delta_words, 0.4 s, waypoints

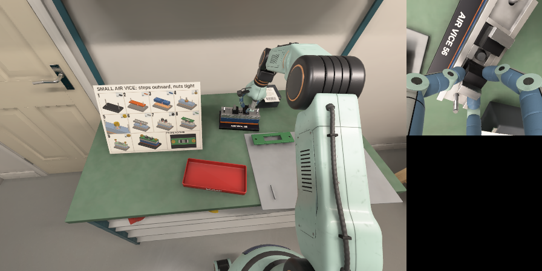R 211 594 634, -14 99 8, 8 -7 99, 26, tips 0 -21 146, 18 10 146, -19 10 146. Base. Head -5 52. Camera 700, 0 79 62, 100 0 0

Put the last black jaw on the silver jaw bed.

R right 2 down 1 near 2 tipaway 0 close 15t500505498i489496495m510496496 B500500499
